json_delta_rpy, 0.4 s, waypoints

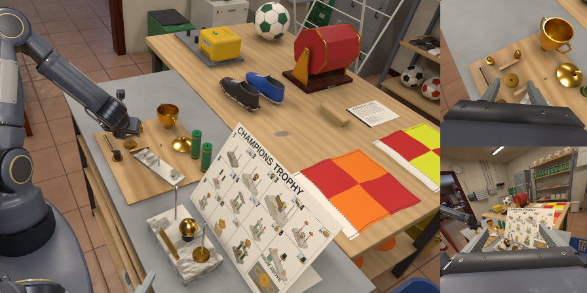R 283 -343 358, 75 66 -7, 65 -75 -12, 110. L 431 387 90, 34 49 -80, 82 -57 0, 58. Base. Camera 155 -562 876, 44 62 -65, 86 -50 10

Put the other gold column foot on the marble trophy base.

{"right": {"position": {"x": 0.1, "y": -0.2, "z": -0.4}}, "left": {"position": {"x": 9.0, "y": 24.0, "z": -53.3}, "rotation": {"roll": 0.4, "pitch": -0.5, "yaw": 0.5}}}
